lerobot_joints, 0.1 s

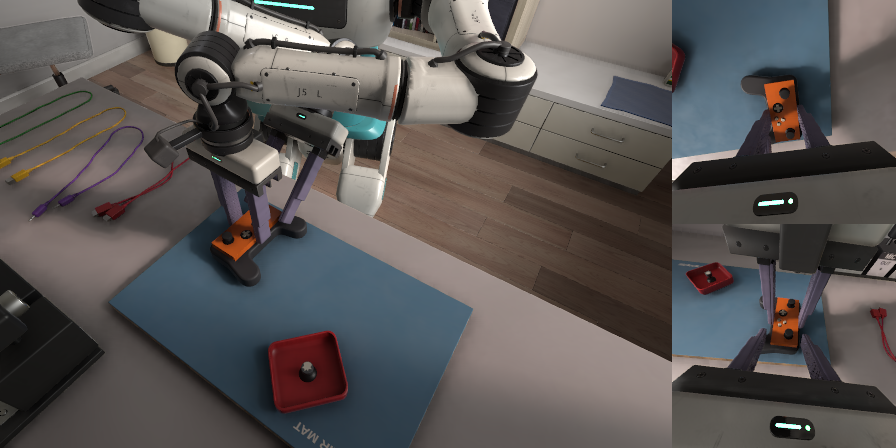R joints 102 -17 -109 112 67 -107 151, 375 31 781, 71 -26 -65, -36 -93 -3, 65. L joints 89 16 -86 97 89 -93 60, 421 13 779, 1 0 -100, -36 -93 0, 48. Torso joints 199. Base. Camera 774 236 1246, -63 -15 -76, -24 97 1
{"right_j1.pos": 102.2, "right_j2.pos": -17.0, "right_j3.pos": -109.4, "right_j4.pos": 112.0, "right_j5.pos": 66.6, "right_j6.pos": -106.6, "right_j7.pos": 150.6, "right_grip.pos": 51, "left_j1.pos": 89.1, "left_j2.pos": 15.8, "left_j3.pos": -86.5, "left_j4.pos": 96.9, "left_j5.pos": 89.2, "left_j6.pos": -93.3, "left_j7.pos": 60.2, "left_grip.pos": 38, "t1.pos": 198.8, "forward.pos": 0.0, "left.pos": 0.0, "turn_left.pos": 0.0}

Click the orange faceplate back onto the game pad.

{"right_j1.pos": 101.5, "right_j2.pos": -16.9, "right_j3.pos": -110.0, "right_j4.pos": 111.0, "right_j5.pos": 67.4, "right_j6.pos": -105.5, "right_j7.pos": 148.9, "right_grip.pos": 51, "left_j1.pos": 89.2, "left_j2.pos": 15.7, "left_j3.pos": -86.3, "left_j4.pos": 96.8, "left_j5.pos": 89.5, "left_j6.pos": -93.4, "left_j7.pos": 60.0, "left_grip.pos": 59, "t1.pos": 198.4, "forward.pos": -0.2, "left.pos": 0.1, "turn_left.pos": 0.0}
